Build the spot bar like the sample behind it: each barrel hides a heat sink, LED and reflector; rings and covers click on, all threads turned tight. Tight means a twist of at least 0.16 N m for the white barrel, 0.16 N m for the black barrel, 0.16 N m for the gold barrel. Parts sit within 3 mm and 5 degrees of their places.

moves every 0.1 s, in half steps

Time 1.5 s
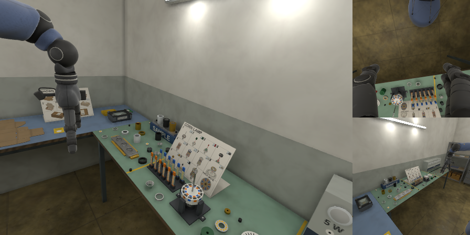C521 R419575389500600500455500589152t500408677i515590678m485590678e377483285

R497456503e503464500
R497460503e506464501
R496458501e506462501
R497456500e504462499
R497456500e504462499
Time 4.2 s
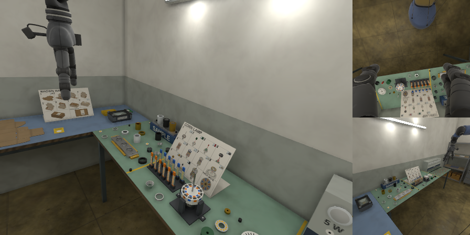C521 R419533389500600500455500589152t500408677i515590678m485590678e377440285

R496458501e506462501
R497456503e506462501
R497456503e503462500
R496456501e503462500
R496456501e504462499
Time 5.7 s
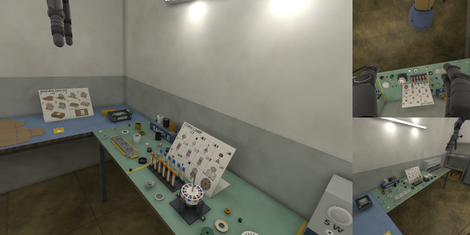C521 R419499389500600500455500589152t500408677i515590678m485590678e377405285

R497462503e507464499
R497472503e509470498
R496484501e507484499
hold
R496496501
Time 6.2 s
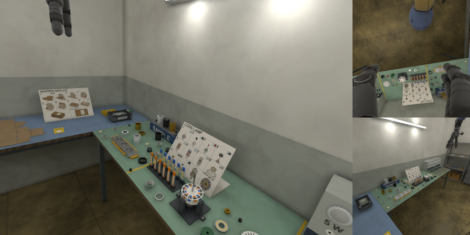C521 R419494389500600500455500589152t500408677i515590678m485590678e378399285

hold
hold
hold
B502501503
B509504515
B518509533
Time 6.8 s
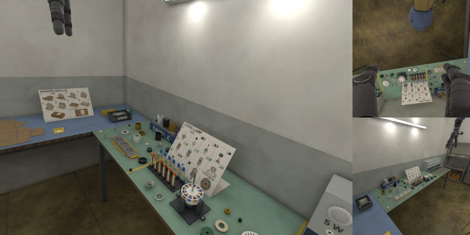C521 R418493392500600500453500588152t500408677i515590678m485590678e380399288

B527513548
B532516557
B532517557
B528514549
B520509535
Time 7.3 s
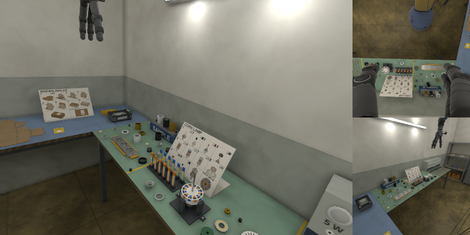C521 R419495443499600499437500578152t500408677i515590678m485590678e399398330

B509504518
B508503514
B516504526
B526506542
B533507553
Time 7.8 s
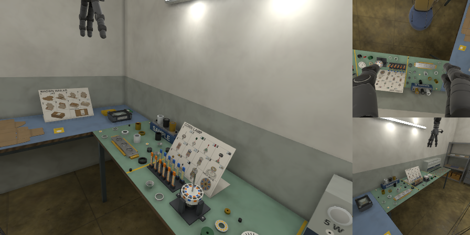C521 R414492460500600501430499571152t500408677i515590678m485590678e408399352

B536508557
B533507552
B524505540
B513503522
B507501512
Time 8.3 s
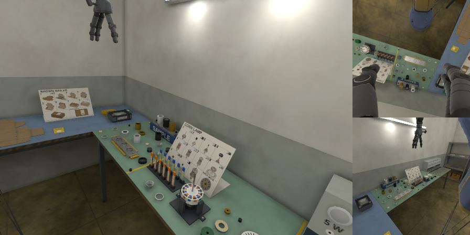C521 R407494502500600499419501559152t500408677i515590678m485590678e417398386

B512500520
B522499536
B531499550
B535500556
B534500555
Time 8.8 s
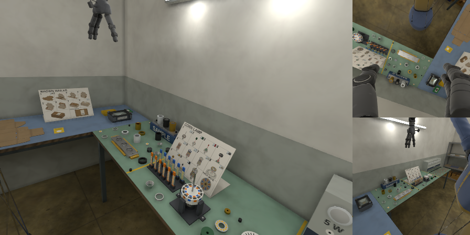C521 R397494529500600500412500547152t500408677i515590678m485590678e423399421

B528499546
B519499531
B509500515
B508498514
B516495528
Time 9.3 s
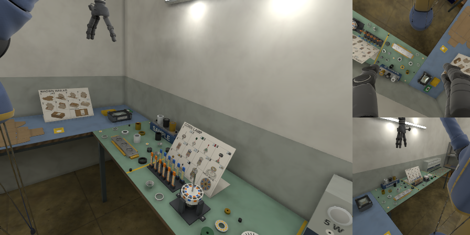C521 R386492547500600500407500536152t500408677i515590678m485590678e426398442

B527493544
B533492554
B535491556
B532491551
B523494538
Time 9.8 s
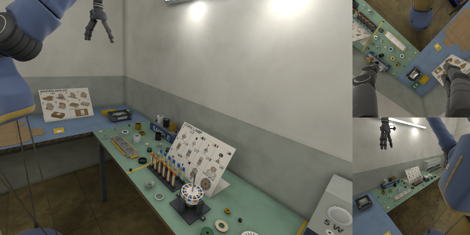C521 R368495583500600499402500519152t500408677i515590678m485590678e425399485

B512497520
B507497513
B511493522
B520488538
B528485551
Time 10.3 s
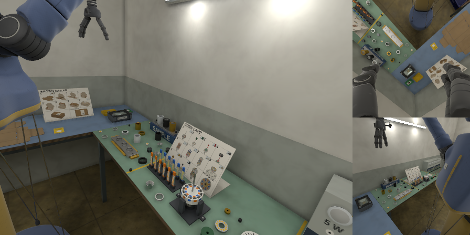C521 R356491590500600501400500509152t500408677i515590678m485590678e423399503

B532483557
B531483555
B525486545
B515492528
hold
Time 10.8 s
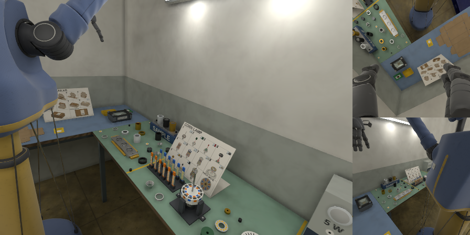C521 R335495618500600499400500492152t500408677i515590678m485590678e416398537

hold
hold
hold
hold
hold
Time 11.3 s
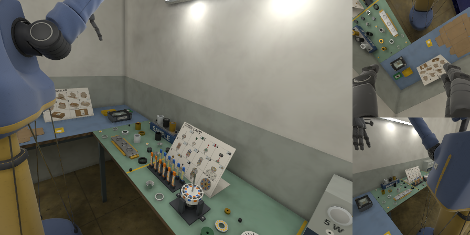C521 R335493615500600500400500491152t500408677i515590678m485590678e416399539

hold
hold
hold
hold
R507520502t500507500i500494500m500494500
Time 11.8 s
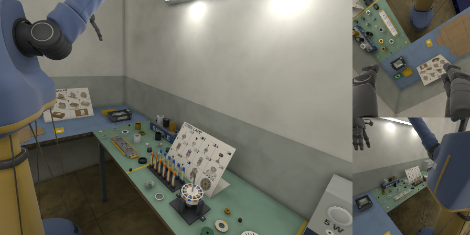C521 R335493615500600500400500491152t500408677i515590678m485590678e416398538

R518548509t500512500i500488500m500488500
R527572511t500511500i500489500m500489500
R534584511t500509499i500490499m500490499e539542525
R538590508t500507500i500489500m500489500e539544525
R536590507t500506500i500489500m500489500e540548527
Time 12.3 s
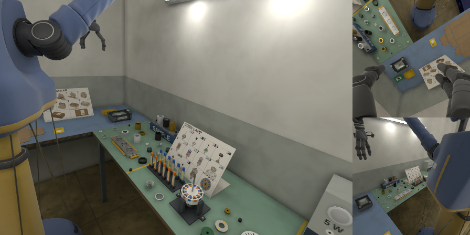C521 R343513619500600499400500491126t500424677i515573678m485573678e424408544

R538592508t500506500i500488500m500488500e538552528
R537594511t500507500i500489500m500489500e535554528
R536594512t500507500i500489500m500489500e543570534
R537594511t500508500i500488500m500488500e551584538
R540594511t500509500i500488500m500488500
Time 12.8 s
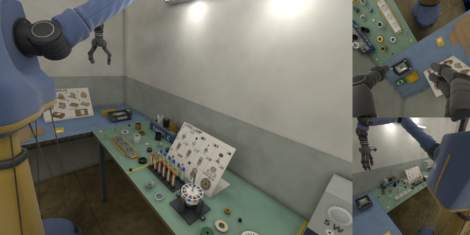C521 R354539623500600499400500491098t500435677i515555678m485555678e435424553

R539592510t500509500i500488500m500488500
R536592509t500509500i500488500m500488500e541582528
R536592509t500509500i500488500m500488500e541586528
R537592511t500509500i500488500m500488500e533574522
R540592511t500511500i500488500m500488500e524560517
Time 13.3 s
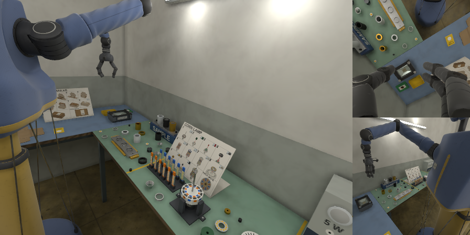C521 R365565627500600499400500491065t500449677i515537678m485537678e444443560

R539594510t500512500i500487500m500487500e520556515
R537592511t500512500i500494500m500494500e520556515
R537592511t500513500i500494500m500494500e519556513
R539592510t500513500e516556513
R539594510t500503499i500496499m500496499e514558514
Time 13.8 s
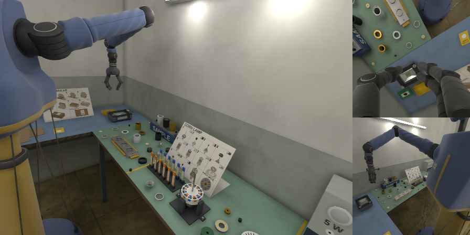C521 R376592630500600499400500491034t500468677i515524678m485524678e448457564

R537592511t500512496i500489497m500489497e513558516
R539592510t500503499i500498499m500498499e511558514
R539592513t500512497i500494498m500494498e509558514
R540592511t500500502i500505502m500505502e504556515
R540592511
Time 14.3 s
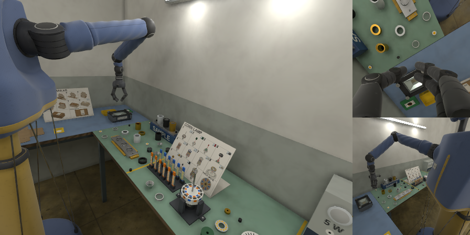C521 R387618635500600499400500491017t500479675i515518677m485518677e450472568

R537592511t500496502
R537592511e500560516
R539592510i500501500m500501500e495558517
R539590510e499566514
R537586511e514588501
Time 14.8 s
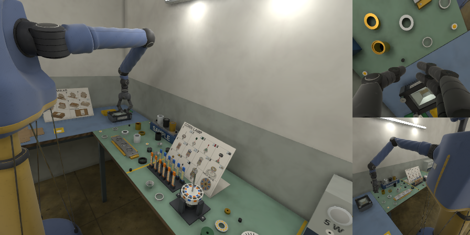C521 R398644638500600499400500491025t500475677i515523678m485523678e450487572

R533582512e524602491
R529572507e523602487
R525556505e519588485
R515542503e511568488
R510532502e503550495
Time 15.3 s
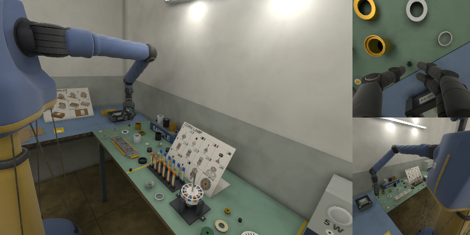C521 R406663641500600499400499491026t500475677i515523678m485523678e455510569

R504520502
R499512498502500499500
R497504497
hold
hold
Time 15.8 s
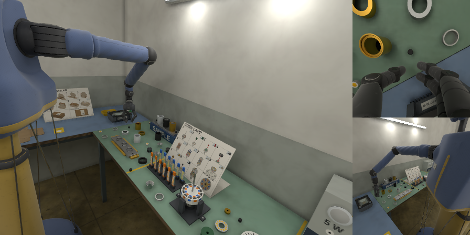C521 R406667641500600500400500491026t500475677i515523678m485523678e455513569

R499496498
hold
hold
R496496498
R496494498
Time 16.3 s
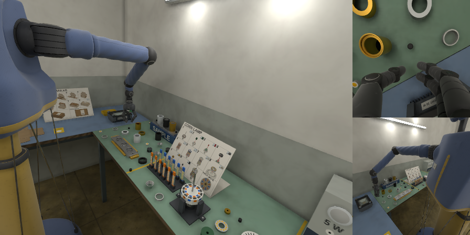C521 R406667642500600500400500491026t500475677i515523678m485523678e454513569

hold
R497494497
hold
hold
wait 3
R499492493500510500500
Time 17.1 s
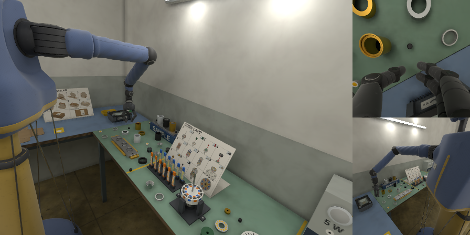C521 R406667641500600500400500492026t500475677i515523678m485523678e455513569

R501486486500518500500
R502486477500526500500
R504490473500532500500
R506494472500534500500
R504494473500534500500e516506482
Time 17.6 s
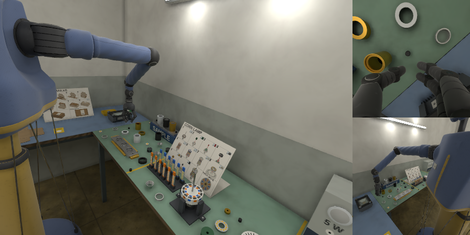C521 R408665636500600500402500519026t500475677i515523678m485523678e460514564

R503496475500534500500e511508488
R503496475500534500500e515508483
R504498473500534500500e516510482
R505496475500532500500
R504502473500530500500
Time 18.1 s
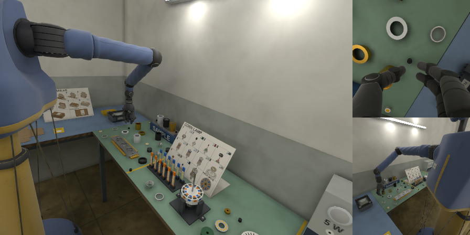C521 R409665629500600500413500549026t500475677i515523678m485523678e464515559

R502504477500526500500
R500508487500516500500
R499508496
hold
hold
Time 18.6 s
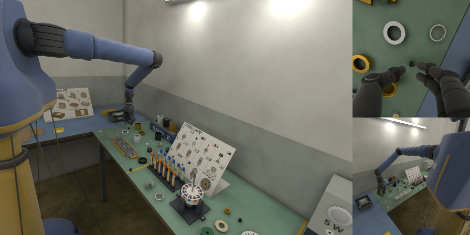C521 R409667627500600500418500557026t500475677i515523678m485523678e466517557

hold
hold
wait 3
R497512497
R497528497
R497536497
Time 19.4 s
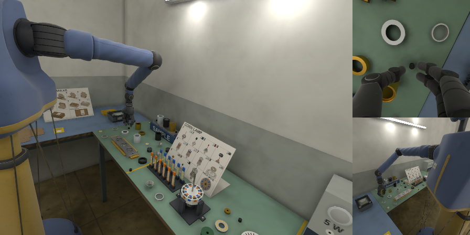C521 R409671627500600500418500557026t500475677i515523678m485523678e465519558

R499534498
R499528496e489518509
R499516498e491510508
R499504498e495508504
Re497506503
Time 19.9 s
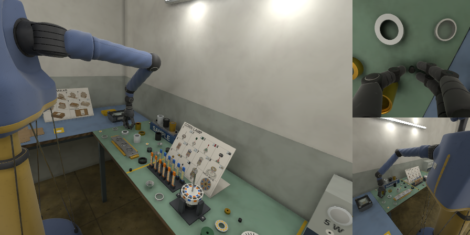C521 R409677627500600500418500557025t500475677i515523678m485523678e463522559

hold
R499498498
hold
hold
Ri500501500m500501500
R499500498
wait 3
Rt500505500i500495500m500495500
hold
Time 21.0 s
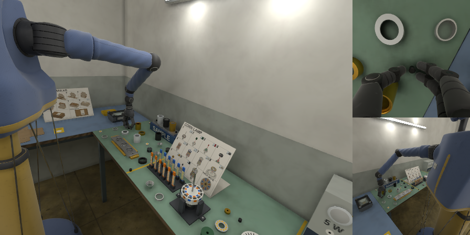C521 R410677627500600500418500557023t500476677i515521678m485521678e463522559

Ri500495500m500495500
Rt500506500i500495500m500495500
Ri500495500m500495500
R494500499t500506500i500495500m500495500
Rt500507499
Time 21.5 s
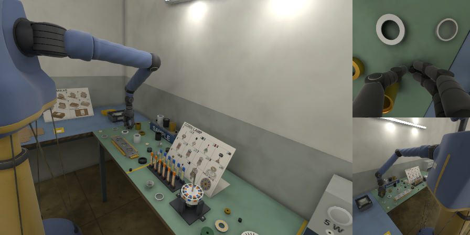C521 R410677627500600500418501557011t500480678i515514678m485514678e463522560

Rt500505498i500498499m500498499
Rt500507497i500496498m500496498
Rt500508497i500495498m500495498
hold
hold
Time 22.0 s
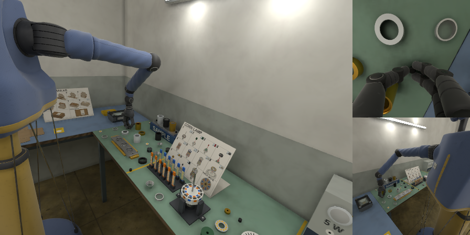C521 R410677627500600500418500557005t500484676i515511677m485511677e463522560

R499490498i500496499
R497482497
R496474488500496500500m500496499
R491470476500490500500
R486464460502480499500
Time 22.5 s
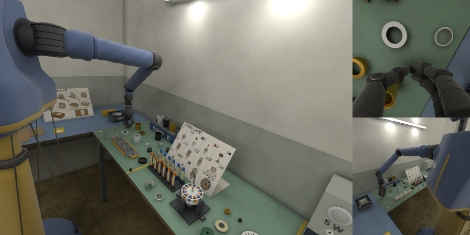C521 R409672624500600500415500553004t500485676i515512678m485511677e465520557

R479462442500472500500e520474481
R477464431500468500500
R477468431500466500500
R477476431497466500500
R476484429497466500500
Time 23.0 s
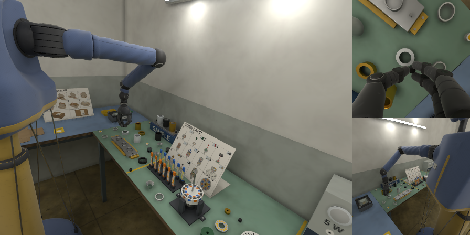C521 R403665606500600500403500524004t500485676i515512678m485511677e472514550

R476490429500466500500e512494483
R477494431500464500500e513496481
R476496432498466501500e517516473
R477500431498466501500e518530468
R481504438500470500500e514520476
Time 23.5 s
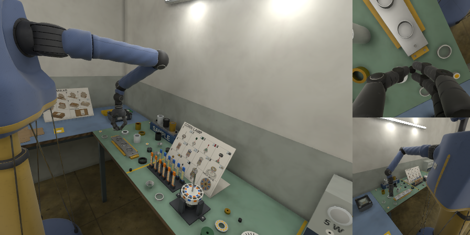C521 R398664587500600500400500492004t500485676i515512678m485511677e476516544

R483504447500474500500e506510488
R484502459500480500500e504506492
R488504469500486500500e503504495
R492506481498492501500e502504496
R497506493
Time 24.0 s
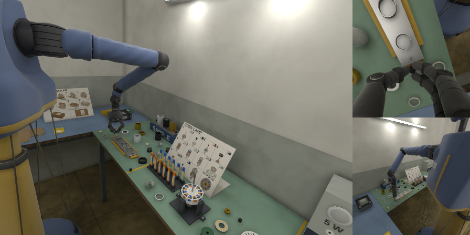C521 R395666579500600500402500478004t500485676i515512678m485511677e477518542

R499504496
hold
hold
hold
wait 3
R504498489500498503500
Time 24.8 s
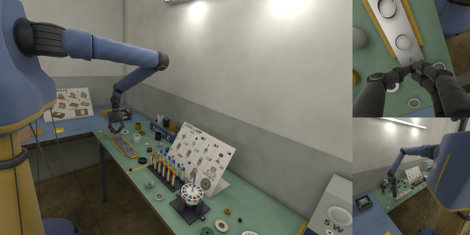C521 R395667579499600500402499478004t500485676i515512678m485511677e477518542

R508498481499498508500
R510502477498500510500
R509506480499500508500
R506510488
R499510493
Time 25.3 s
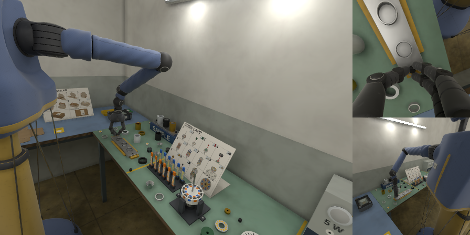C521 R397669575493600499403493477004t500485676i515512678m485511677e482518535

R497512497
R499512498
R499508498
R497506497
hold
